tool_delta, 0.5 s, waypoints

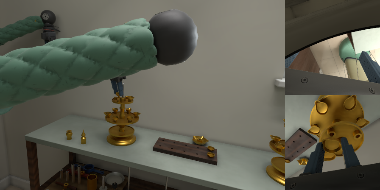R -106 228 940, 20 96 19, -68 -1 74, 33. L -597 69 1302, 0 100 0, 66 0 -75, 110. Base. Camera 500, 1 24 97, 100 -6 0

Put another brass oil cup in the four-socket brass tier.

R501501507497500502467 L500499500500500500500 B500500500
